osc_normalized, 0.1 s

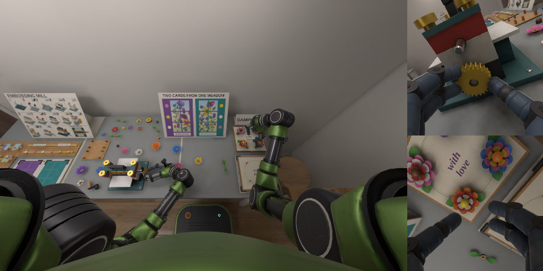R 526 -284 132, 0 0 -100, -76 -65 0, 31, tips 0 -25 145, 12 24 147, -12 23 146. L 338 314 48, -6 99 -11, 87 -1 -50, 29, tips 0 23 145, 12 -23 146, -12 -23 146. Base. Head 0 57. Camera 102 0 801, 54 0 -84, 0 -100 0

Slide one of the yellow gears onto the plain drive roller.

[0.000, 0.000, 0.000, 0.000, 0.000, 0.000, 0.50, 0.000, 0.000, 0.000, 0.000, 0.000, 0.000, 0.000, 0.000, 0.000, 0.000, 0.035, 0.000, 0.000, 0.000, 0.000, 0.77, 0.000, 0.000, 0.000, 0.000, 0.000, 0.000, 0.000, 0.000, 0.000, 0.000, 0.000, 0.000, 0.000, 0.000]
